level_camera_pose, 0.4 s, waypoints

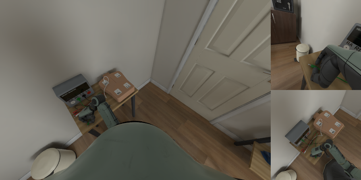R -376 739 224, -2 94 -34, -100 1 9, 4, tips 22 39 129, 24 73 131, 8 53 89, -14 48 80. Base. Camera 749, 0 80 60, 100 0 0
R406685306498594466400501509004t500500500i500500500m500500500r500500500 B500500500

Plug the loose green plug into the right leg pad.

R406688306500594466400503509000t500504500i501495500
